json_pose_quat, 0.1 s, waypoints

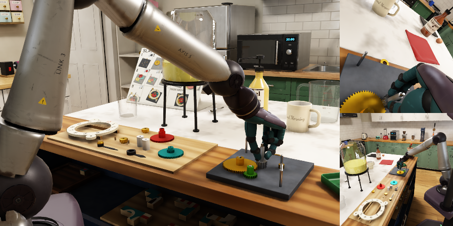R 590 135 53, 5 0 -100, 97 25 5, 6, tips 15 36 124, 24 57 125, 6 56 124, -10 41 59, -22 41 53. Base. Camera 187 -543 359, 24 94 -25, 97 -26 -3
{"arm": {"position": [0.590, 0.135, 0.053], "rotation": [0.017, 0.614, 0.789, 0.016], "gripper": 0.006, "thumb": [0.015, 0.036, 0.124], "index": [0.024, 0.057, 0.125], "middle": [0.006, 0.056, 0.124], "ring": [-0.010, 0.041, 0.059], "little": [-0.022, 0.041, 0.053]}, "base": [0.000, 0.000, 0.000]}

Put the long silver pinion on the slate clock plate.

{"arm": {"position": [0.590, 0.135, 0.073], "rotation": [0.011, 0.614, 0.789, 0.013], "gripper": 0.026, "thumb": [0.015, 0.025, 0.124], "index": [0.024, 0.069, 0.125], "middle": [0.006, 0.068, 0.125], "ring": [-0.010, 0.041, 0.062], "little": [-0.021, 0.040, 0.056]}}
